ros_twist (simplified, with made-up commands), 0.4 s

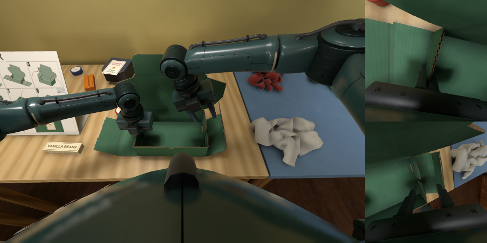R 433 -71 136, -1 -42 -91, -1 -91 42, 50. L 436 156 15, 1 0 -100, -2 -100 0, 3. Base. Head 0 52. Camera 102 0 530, 62 0 -79, 0 -100 0

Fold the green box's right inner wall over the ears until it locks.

right_twist: {linear: {x: -0.001, y: -0.106, z: 0.073}, angular: {x: 0.56, y: -0.01, z: -0.01}}
right_gripper: {position: 0.050}
left_twist: {linear: {x: 0.000, y: 0.000, z: 0.000}, angular: {x: 0.00, y: 0.00, z: 0.00}}
left_gripper: {position: 0.000}
cmd_vel: {linear: {x: 0.000, y: 0.000}, angular: {z: 0.000}}
head: {pan: 0.00, tilt: 0.00}
